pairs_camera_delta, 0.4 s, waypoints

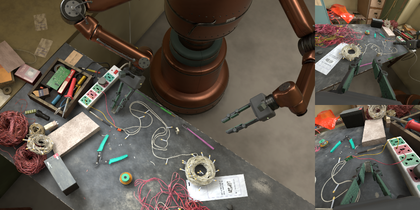R -185 5 1816, -48 82 32, -80 -56 23, 20. L 292 81 1630, -79 47 40, -32 -87 39, 38. Camera 1686, 3 -41 -91

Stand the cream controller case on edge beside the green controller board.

R: position x=+4 y=-10 z=-37 rotation rx=+9.0 ry=-0.8 rz=-4.2 grip=-20 | L: position x=+0 y=+0 z=+0
